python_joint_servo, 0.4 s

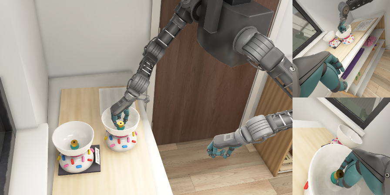R joints 38 5 -55 82 4 -78 54, 580 35 130, 0 0 -100, 100 0 0, 13, tips 14 26 125, 17 63 126, 6 45 70, -11 42 62. L joints -46 45 46 124 85 -72 -43, 320 447 212, 0 0 -100, -77 64 0, 30, tips 15 -25 124, 23 -69 126, 6 -69 125, -10 -40 66. Torso joints 458. Base. Camera 1007 1047 1183, -38 -68 -63, -89 45 4
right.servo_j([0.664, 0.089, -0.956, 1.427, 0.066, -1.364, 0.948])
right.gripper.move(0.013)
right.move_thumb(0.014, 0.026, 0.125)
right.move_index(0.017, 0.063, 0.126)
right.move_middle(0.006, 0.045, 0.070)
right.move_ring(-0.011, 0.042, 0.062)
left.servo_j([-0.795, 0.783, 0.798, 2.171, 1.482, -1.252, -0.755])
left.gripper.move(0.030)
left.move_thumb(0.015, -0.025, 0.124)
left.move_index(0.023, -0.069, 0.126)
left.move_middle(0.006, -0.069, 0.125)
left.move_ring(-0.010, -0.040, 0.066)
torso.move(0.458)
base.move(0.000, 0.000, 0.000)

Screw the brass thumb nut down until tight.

right.servo_j([0.664, 0.087, -0.957, 1.427, 0.066, -1.366, 0.949])
right.gripper.move(0.020)
right.move_thumb(0.016, 0.022, 0.124)
right.move_index(0.014, 0.069, 0.125)
right.move_middle(0.006, 0.045, 0.069)
left.move_index(0.023, -0.070, 0.125)
left.move_middle(0.006, -0.070, 0.125)
left.move_ring(-0.010, -0.040, 0.065)
